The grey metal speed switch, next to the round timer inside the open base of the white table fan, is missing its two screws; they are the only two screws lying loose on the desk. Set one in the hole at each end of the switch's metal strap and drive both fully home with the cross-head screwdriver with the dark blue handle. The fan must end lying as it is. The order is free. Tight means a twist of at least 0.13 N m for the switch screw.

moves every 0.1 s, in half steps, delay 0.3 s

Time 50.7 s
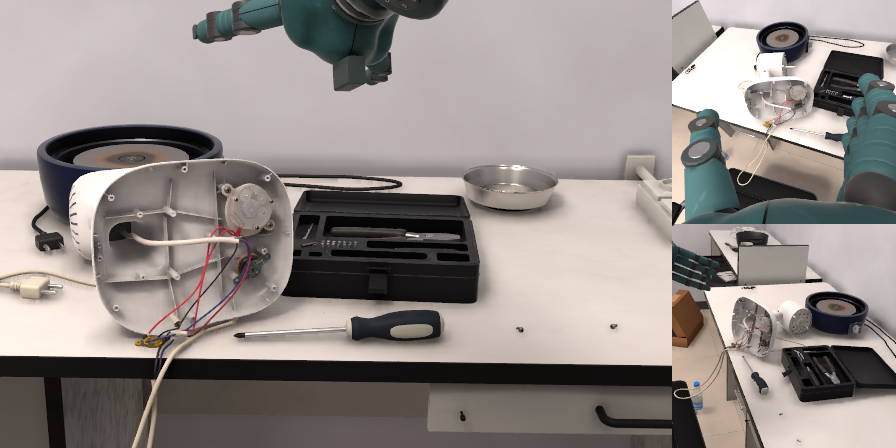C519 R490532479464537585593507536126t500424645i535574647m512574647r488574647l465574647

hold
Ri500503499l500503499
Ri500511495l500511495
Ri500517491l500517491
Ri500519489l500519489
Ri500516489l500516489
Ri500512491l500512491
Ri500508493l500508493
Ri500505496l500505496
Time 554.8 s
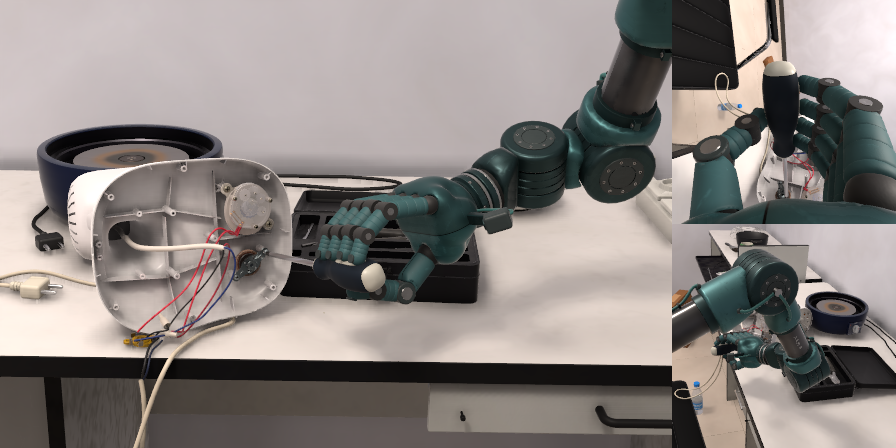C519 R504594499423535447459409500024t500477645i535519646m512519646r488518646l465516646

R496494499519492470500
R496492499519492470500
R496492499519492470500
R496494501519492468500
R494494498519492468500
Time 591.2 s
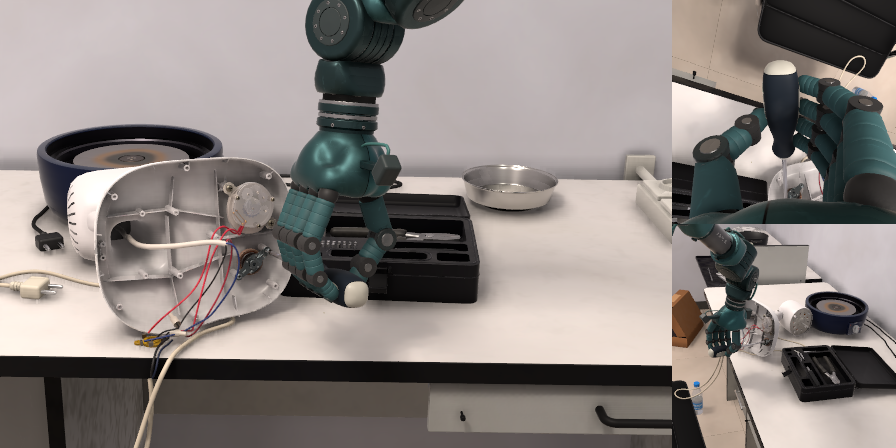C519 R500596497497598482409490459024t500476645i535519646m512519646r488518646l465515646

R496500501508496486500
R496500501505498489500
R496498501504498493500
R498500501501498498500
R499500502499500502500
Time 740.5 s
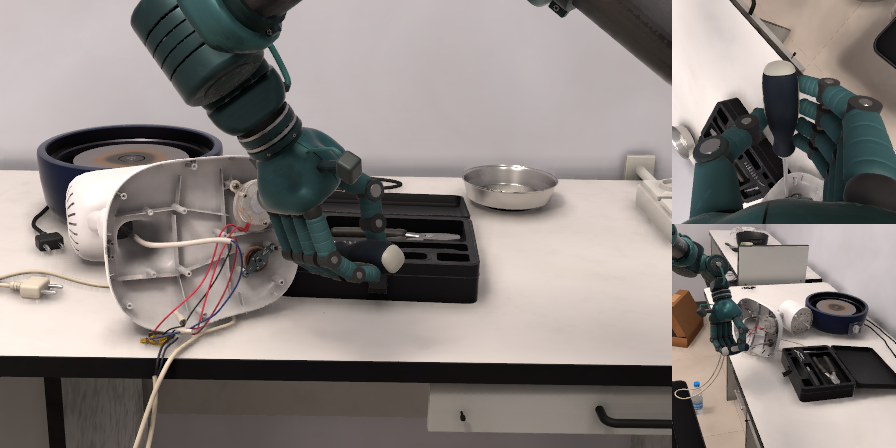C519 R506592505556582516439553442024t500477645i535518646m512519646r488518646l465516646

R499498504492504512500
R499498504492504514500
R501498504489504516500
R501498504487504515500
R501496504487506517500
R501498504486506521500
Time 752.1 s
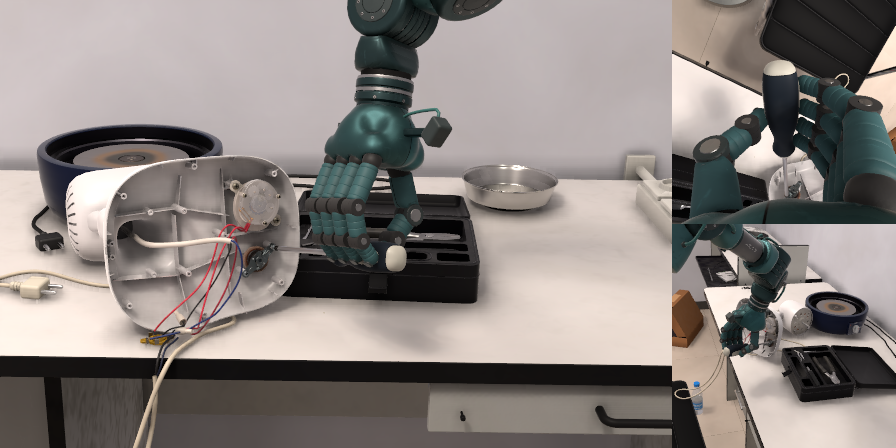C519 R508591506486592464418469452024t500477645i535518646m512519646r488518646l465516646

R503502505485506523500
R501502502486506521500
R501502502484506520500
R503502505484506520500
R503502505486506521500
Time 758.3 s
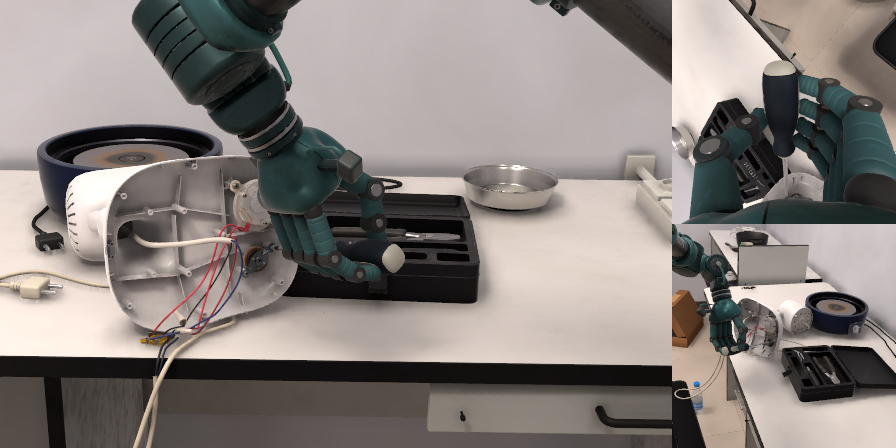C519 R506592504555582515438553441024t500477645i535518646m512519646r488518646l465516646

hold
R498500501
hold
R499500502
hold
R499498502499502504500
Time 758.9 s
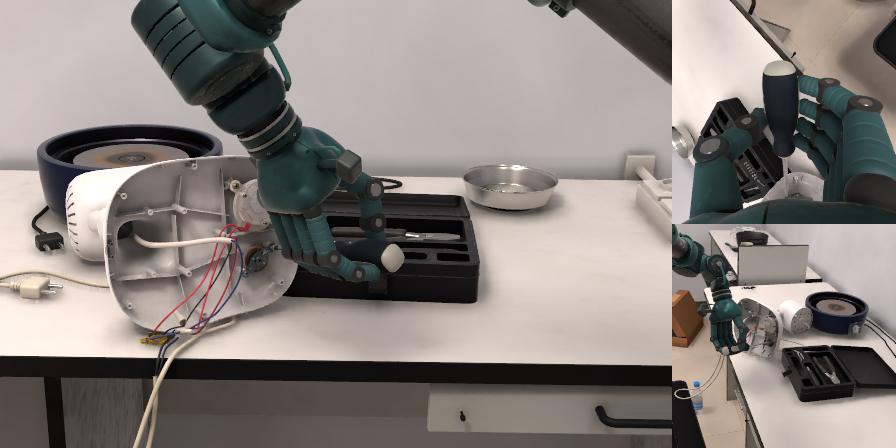C519 R506592505556582515439553441024t500477645i535518646m512519646r488518646l465516646

R499498502496502507500
R501498504493502510500
R501498504490504514500
R501498504489504516500
R501498504489504516500
R501498504486506519500
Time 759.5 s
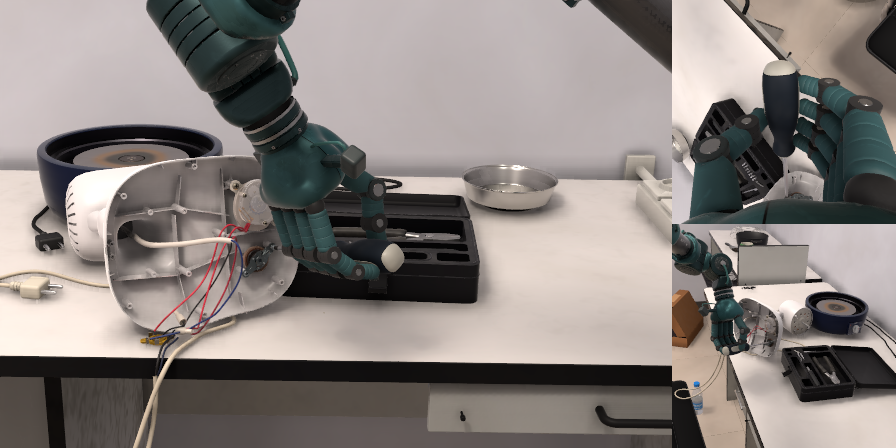C519 R506591505550586511434546440024t500477645i535518646m512519646r488518646l465516646

R501498504486506521500
R503496505486506521500
R503498505486506521500
R501498504484506520500
R501500504483506522500
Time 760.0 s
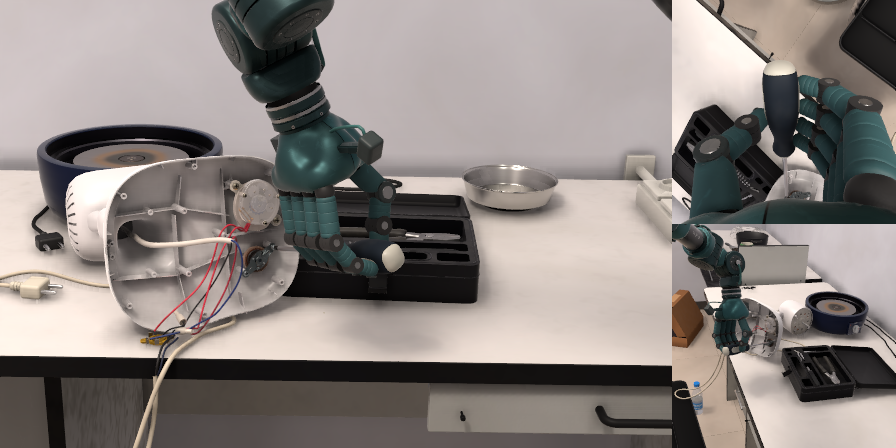C519 R506591505535593498425527440024t500477645i535518646m512519646r488518646l465516646

R503498505485506523500
R503498505485506523500
R503500505483506522500
R503500505484506520500
R503498505486506521500
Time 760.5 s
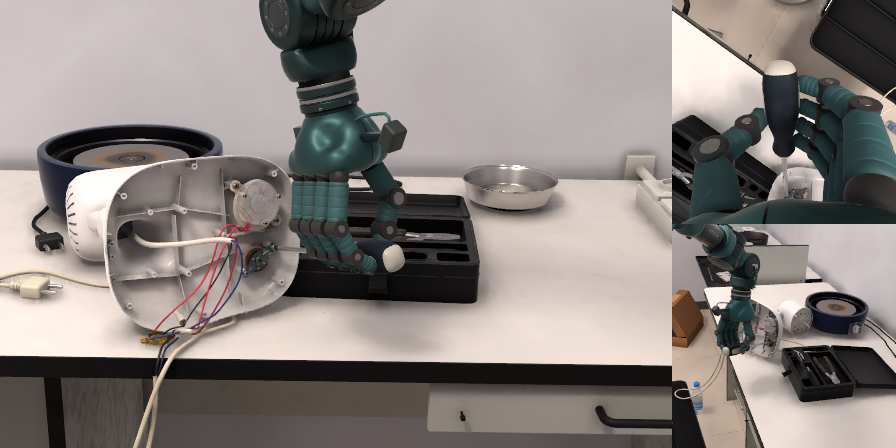C519 R507591506520597486419508441024t500477645i535518646m512519646r488518646l465516646

R503500505485506523500
R503500505485506523500
R503500505484506520500
R503500505484506520500
R503502505485506523500
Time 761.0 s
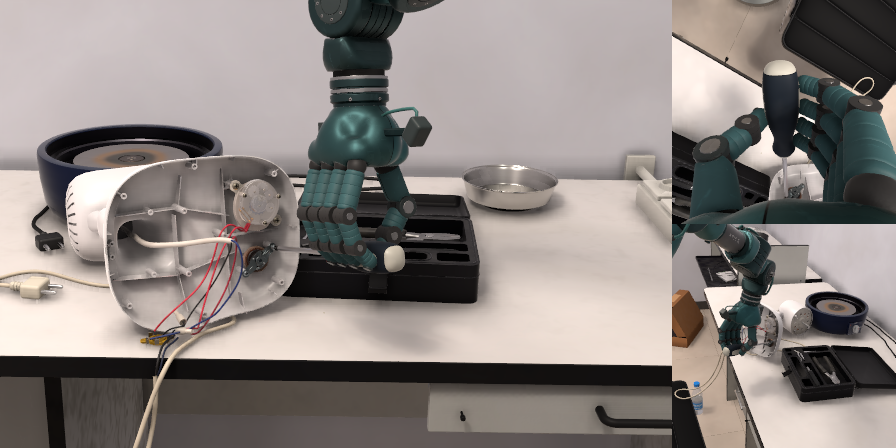C519 R507591506501596473417486446024t500477645i535518646m512519646r488518646l465516646

R503502503485506523500
R503502503483506522500
R503500505484506520500
R503502505486506521500
R501502502485506523500
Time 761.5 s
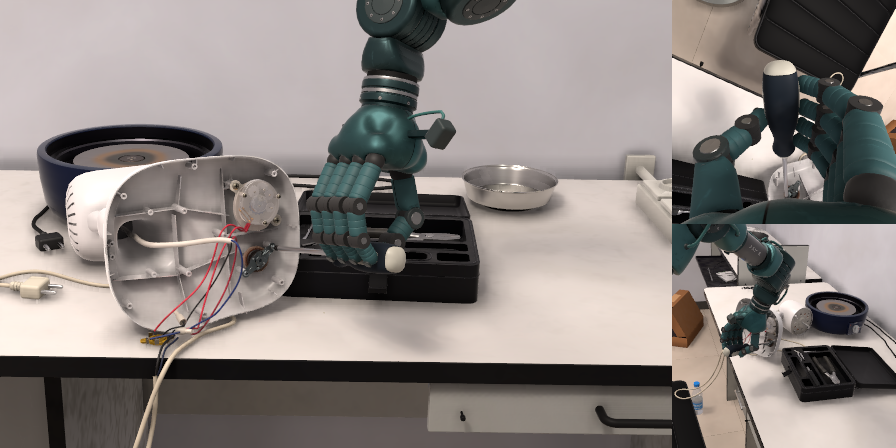C519 R508592506481590460419463454024t500477645i535518646m512519646r488518646l465516646

R501502502483506522500
R503502505484506520500
R503502505486506521500
R501502502486506521500
R501502502483506522500
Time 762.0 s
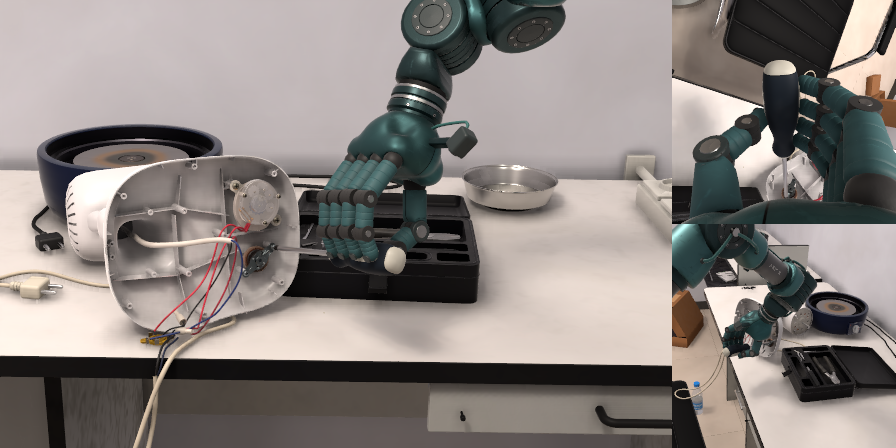C519 R508592507466580452425446463024t500477645i535518646m512519646r488518646l465516646

R503504503483506522500
R501504502486506521500
R501504502486506521500
R501504502484506520500
R503504503484506520500
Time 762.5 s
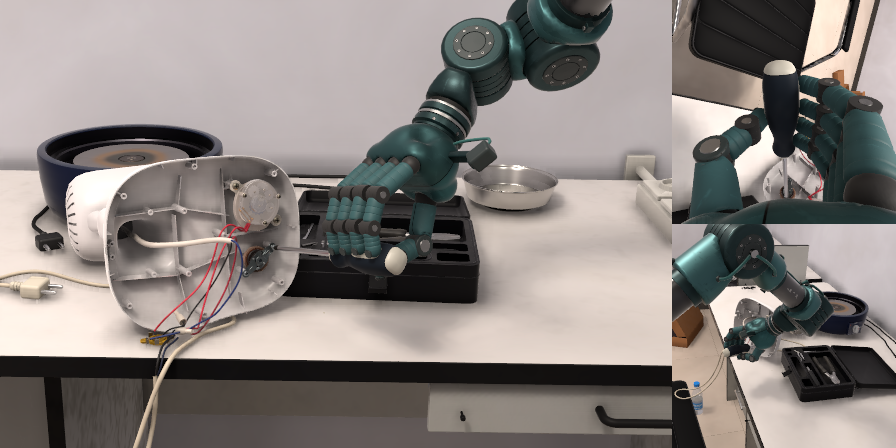C519 R509592507450567445434429475024t500477645i535519646m512519646r488518646l465516646

R501504502485506523500
R501504502485506523500
R501504502486506521500
R501502502490504512500
R499500502
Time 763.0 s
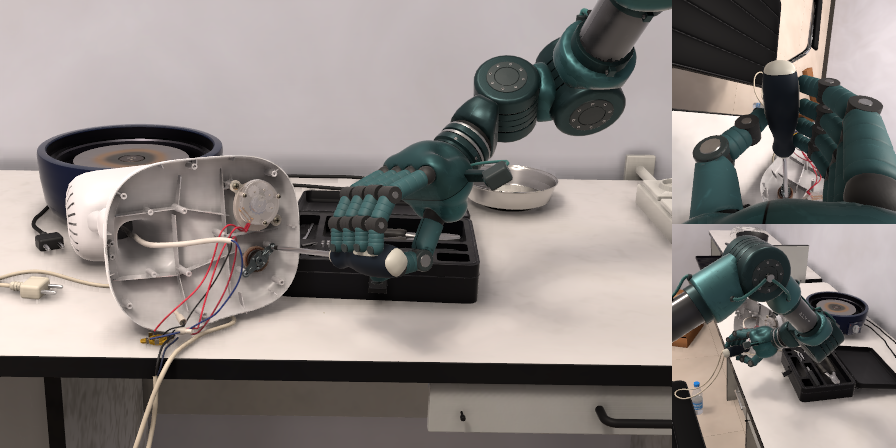C519 R509593507437549440447416487024t500477645i535519646m512519646r488518646l465516646

hold
hold
R500500500
R501500496
R501498496
R501498496500500500500
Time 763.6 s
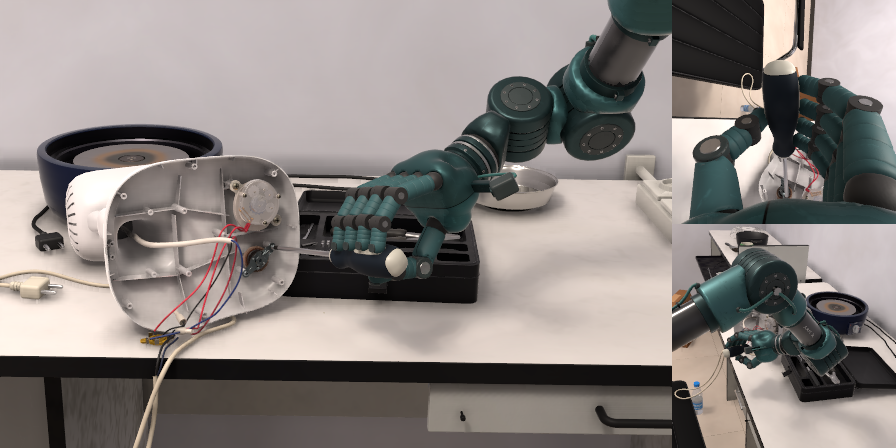C519 R509593507433543440451413492024t500476645i535518646m512519646r488518646l465516646

R499498498507496490500
R499496498516494480500
R497492497520492472500
R498494499521492470500
R496494499521492470500
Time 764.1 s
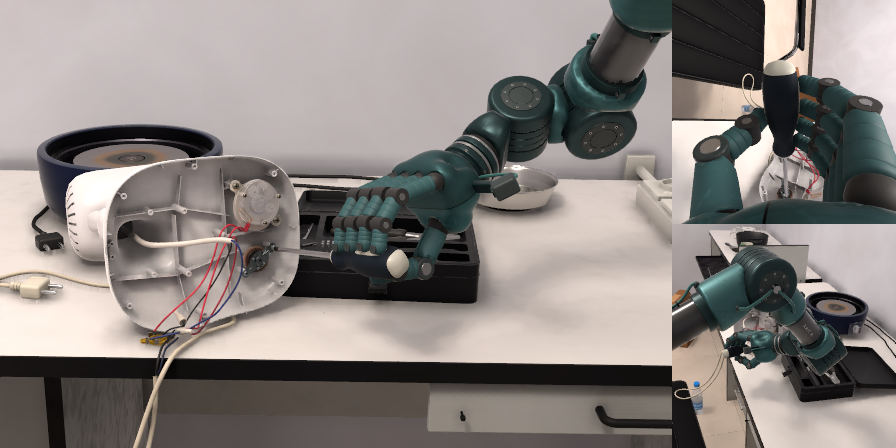C519 R509593506436548440447416488024t500476645i535518646m512519646r488518646l465516646

R496494499520492472500
R494494498522490473500
R494496498523490471500
R494494498521492470500
R497496497521492470500
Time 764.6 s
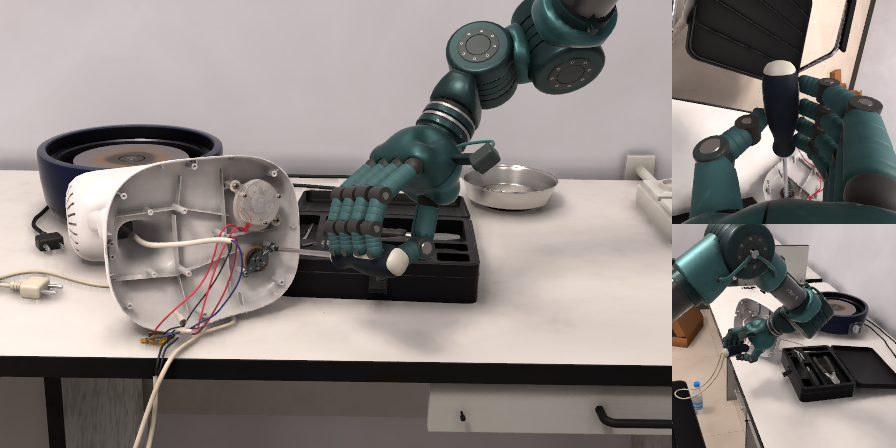C519 R509592506456572447430435470024t500476645i535518646m512519646r488518646l465516646

R497496497523492471500
R495496496523492471500
R495496496523492471500
R495498496521492470500
R495498496521490470500
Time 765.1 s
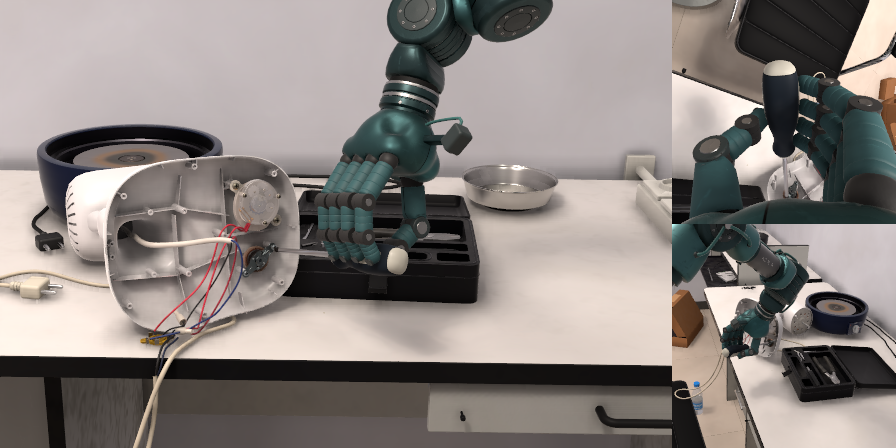C519 R508592506480589460419462455024t500476645i535518646m512519646r488518646l465516646

R492498498523490471500
R493498496523492471500
R493500496523492471500
R495500496521490470500
R495500496521490470500
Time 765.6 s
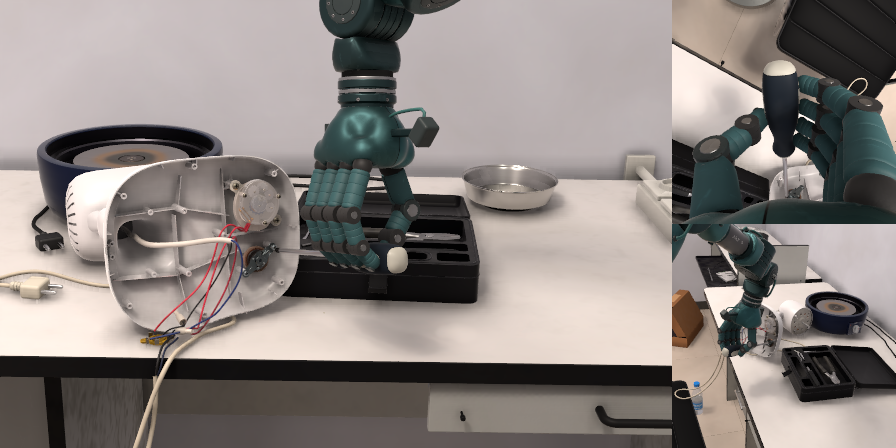C519 R508591505507597476417492444024t500476645i535518646m512519646r488518646l465516646

R495502496523492471500
R493502496523492469500
R493502496523490469500
R495504495521490470500
R495506496521490470500
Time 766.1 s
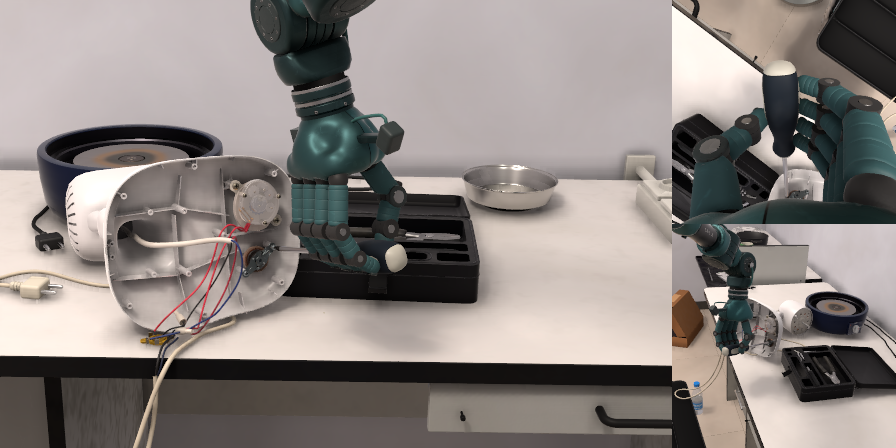C519 R507591505532594495424523440024t500476645i535518646m512519646r488518646l465516646

R497506497520492472500
R497504497514494481500
hold
hold
R500500500502500499500
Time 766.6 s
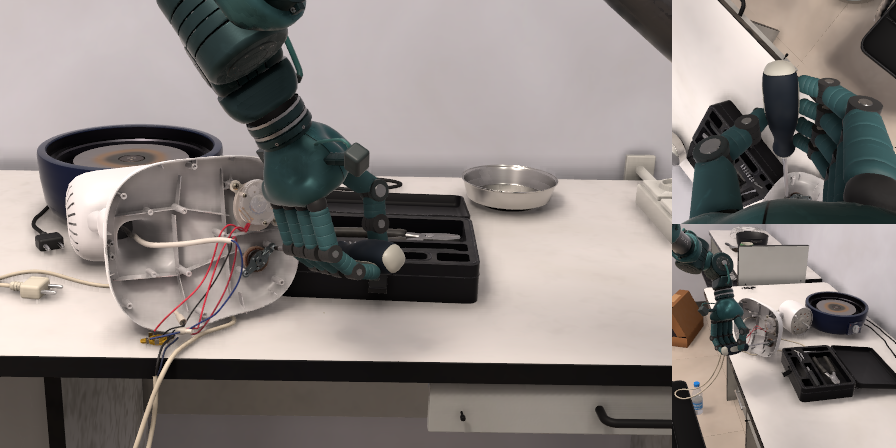C519 R506591504554583514437551441024t500477645i535518646m512519646r488518646l465516646

hold
hold
R499500502
R499500504
hold
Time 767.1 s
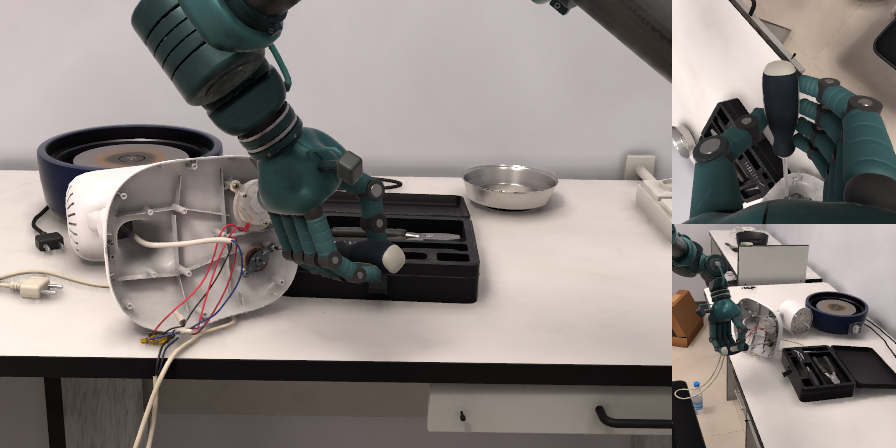C519 R506592504556582516439553442024t500477645i535518646m512519646r488518646l465516646

R499500502r500490497l500489496
R499500502
hold
R499500502
hold
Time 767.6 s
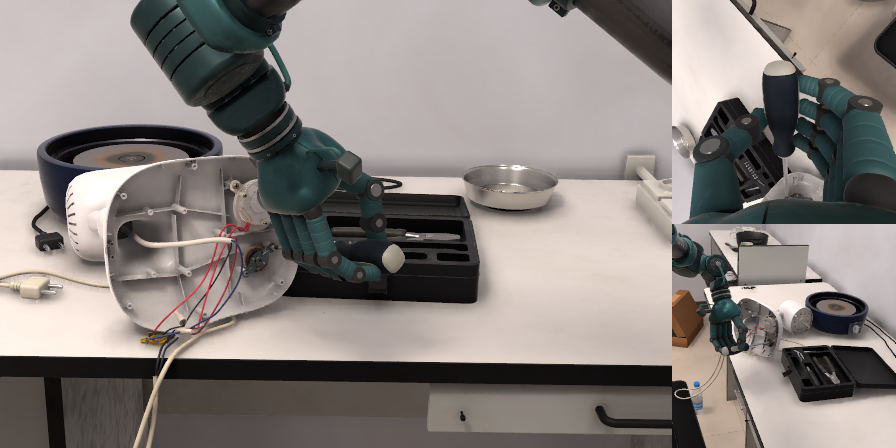C519 R506592505556582516439553442024t500477645i535518646m512519646r488518646l465516646

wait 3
R499500502
hold
hold
R499500502497502503500
R499498504493502509500
R501498504492504512500
R501498504492504514500
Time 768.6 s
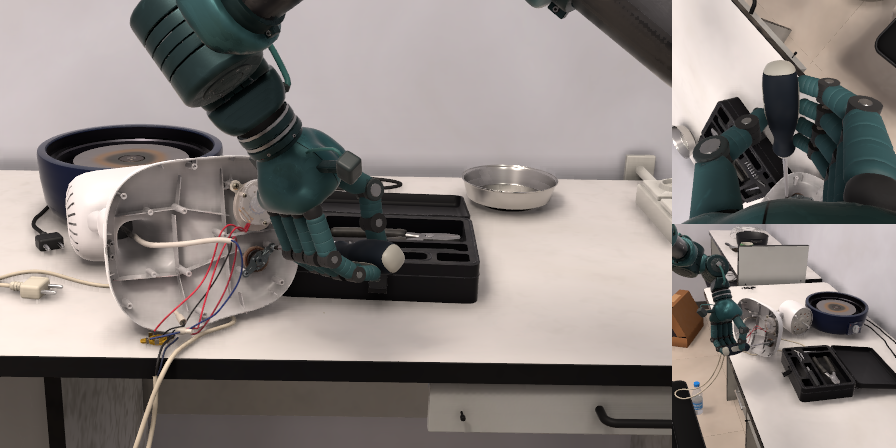C519 R506592505556582516439553442024t500477645i535518646m512519646r488518646l465516646

R501498504490504514500
R499498504487504515500
R501498504486506519500
R501498504486506521500
R501496504486506521500
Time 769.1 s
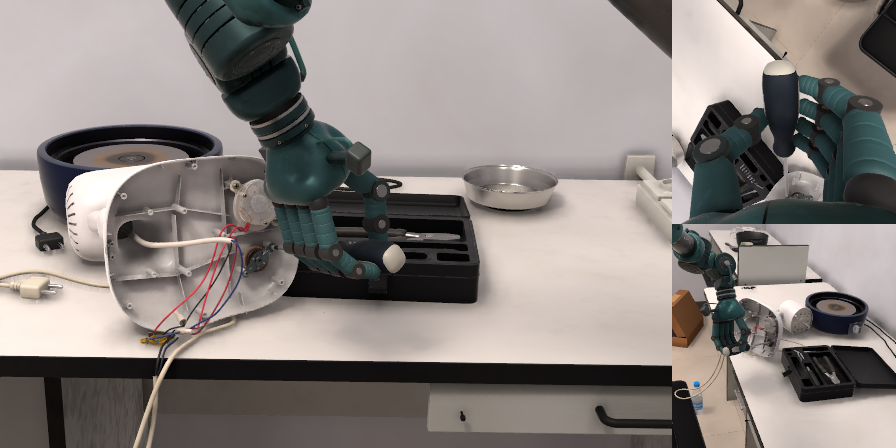C519 R506592505546588507431540440024t500477645i535518646m512519646r488518646l465516646

R501498504486506521500
R503498505485506523500
R503500505483506522500
R503498505483506522500
R501498504486506521500
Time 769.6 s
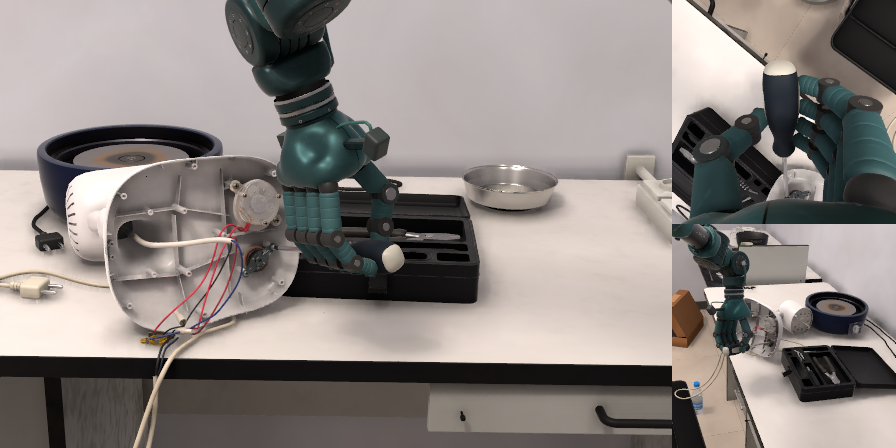C519 R506591505532595495424523440024t500477645i535518646m512519646r488518646l465516646

R503498505486506521500
R503500505483506522500
R503500505483506522500
R501500504486506521500
R501500504486506521500
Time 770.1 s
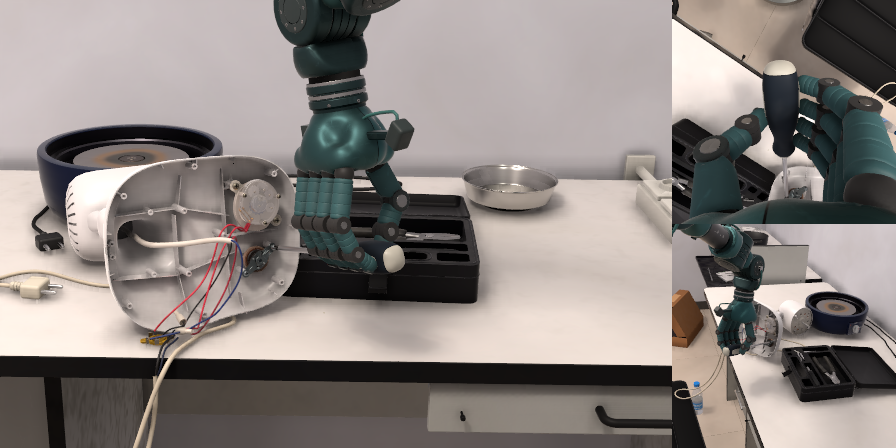C519 R507591506515597482418501442024t500477645i535518646m512519646r488518646l465516646

R503500505483506522500
R503500505483506522500
R503500505483506522500
R501502502486506521500
R503502505486506521500
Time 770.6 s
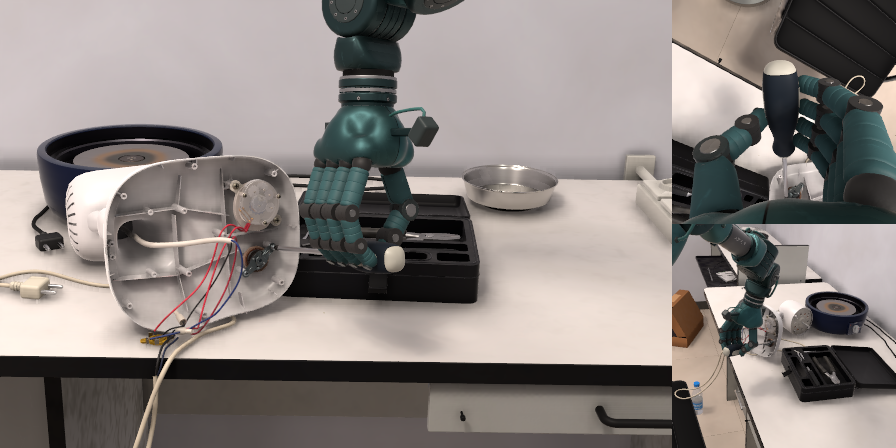C519 R507591506496595469417479448024t500477645i535518646m512519646r488518646l465516646

R503502505483506522500
R503502505483506522500
R501502502486506521500
R501502502486506521500
R501502504484506520500
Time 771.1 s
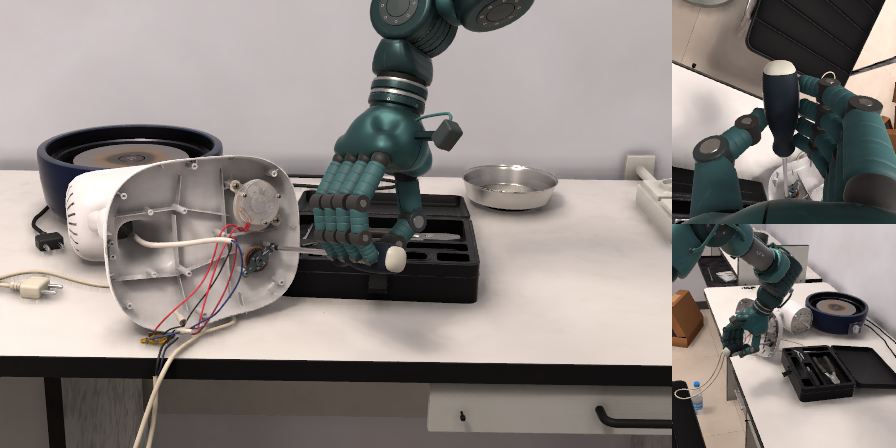C519 R508592507478588458420459456024t500477645i535518646m512519646r488518646l465516646

R503502505483506522500
R503502503485506523500
R501502502486506521500
R501504502484506520500
R501504502484506520500
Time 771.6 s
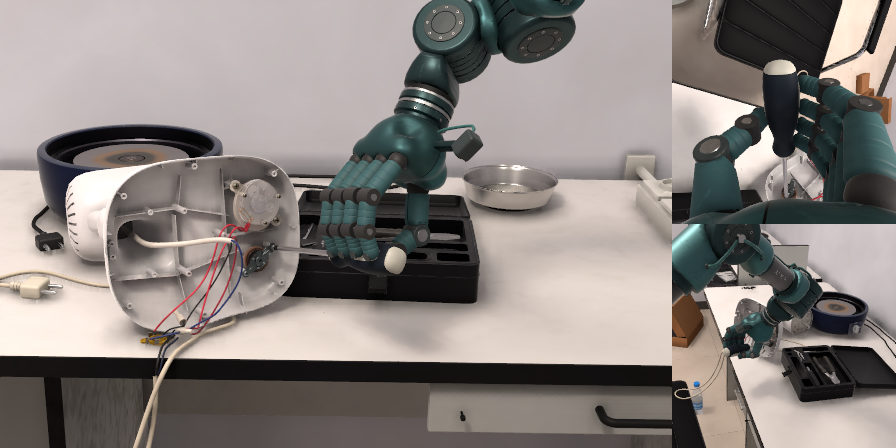C519 R508592507461577449427440466024t500477645i535518646m512519646r488518646l465516646

R503504505485506523500
R501504502486506521500
R501502502484508520500
R499502502484506520500
R501504502485506523500
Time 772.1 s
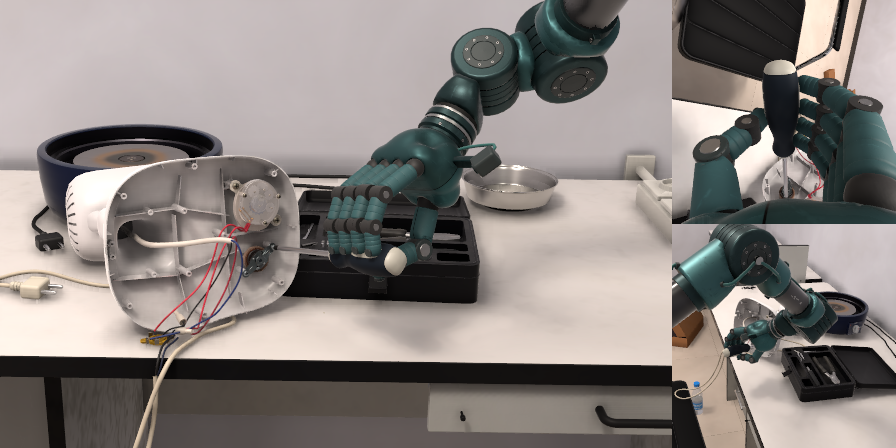C519 R509592507445561443438425478024t500477645i535518646m512519646r488518646l465516646

R501504502486506521500
hold
hold
hold
R501500498
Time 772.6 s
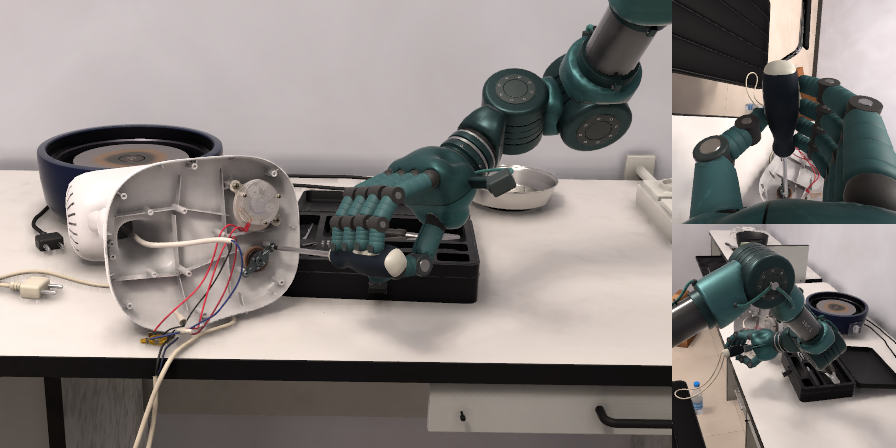C519 R509593507434544440451414491024t500477645i535518646m512519646r488518647l465516646

R501500496499500502500
R501498496
R501498496500500500500
R499496498507496490500
R497496497515494477500
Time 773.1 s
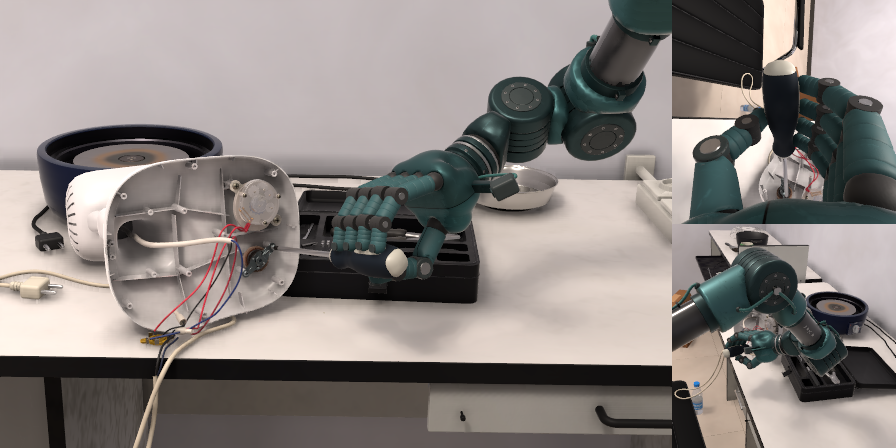C519 R509593507433543440452413492024t500476645i535518646m512519646r488518646l465516646

R497494497520492472500
R498494499520492472500
R496494499521492470500
R496494499523492471500
R496494499523490471500
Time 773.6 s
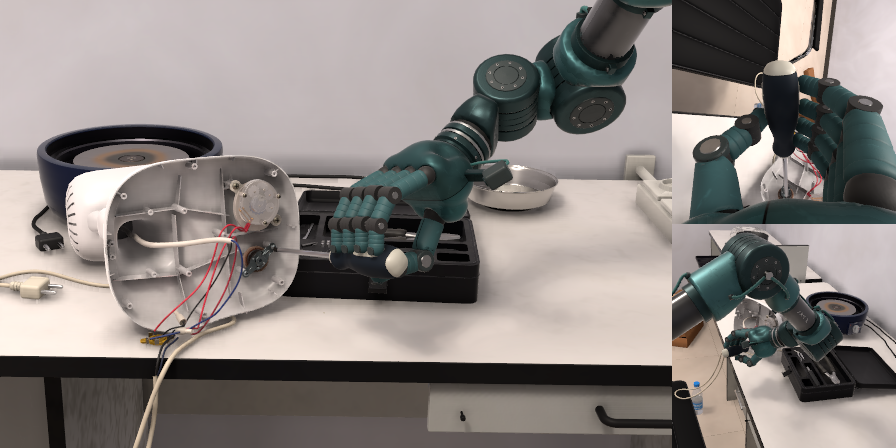C519 R509592506443558442440422481024t500476645i535518646m512519646r488518646l465516646

R494494498521490470500
R494496498521492470500
R495496496523492471500
R497496497523492471500
R495496496520492472500
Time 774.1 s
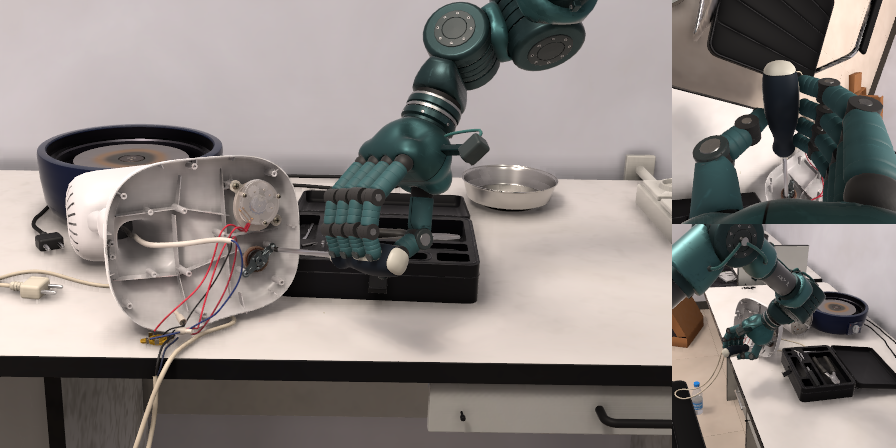C519 R508592506466580451425446463024t500476645i535518646m512519646r488518646l465516646

R494496498520492472500
R495498496523490471500
R495498496523490471500
R493498496523492471500
R495498496523492471500
